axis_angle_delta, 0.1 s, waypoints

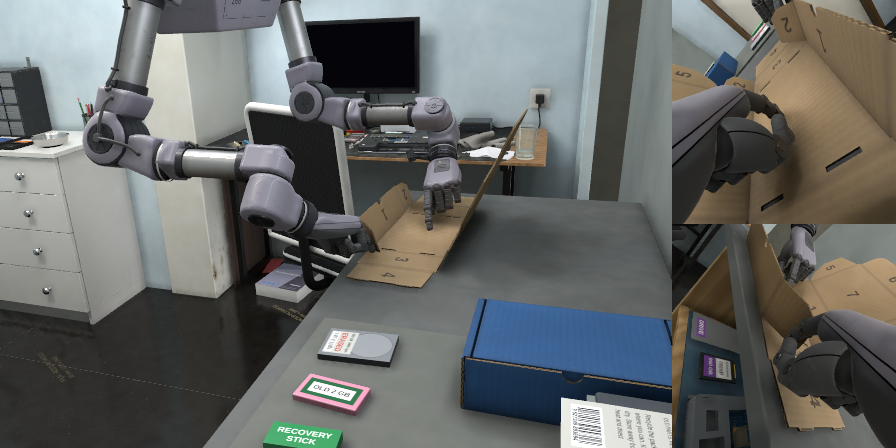R 377 -236 849, 31 15 -94, 44 85 28, 0, tips 33 78 95, 26 109 121, 5 40 64, -11 38 59, -27 36 54. L 470 63 842, 18 -15 -97, -6 98 -16, 0, tips 33 -78 95, 27 -111 121, 5 -40 64, -11 -38 59, -27 -36 54. Base. Camera 749 -1154 1297, -37 86 -34, 92 38 -5

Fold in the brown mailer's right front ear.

right position: 2.0 2.2 0.8; rotation: 0.40 0.71 0.57 5.9; thumb: 0.0 0.0 0.0; index: 0.0 0.1 0.0; middle: 0.0 0.0 0.0; ring: 0.0 0.0 0.0; little: 0.0 0.0 0.0
left position: -0.3 0.4 -0.8; rotation: 0.96 0.25 -0.13 2.2; thumb: 0.0 -0.1 0.0; index: -0.2 1.9 0.5; middle: 0.0 0.0 0.0; ring: 0.0 0.0 0.0; little: 0.0 0.0 0.0
base: 0.0 0.0 0.0
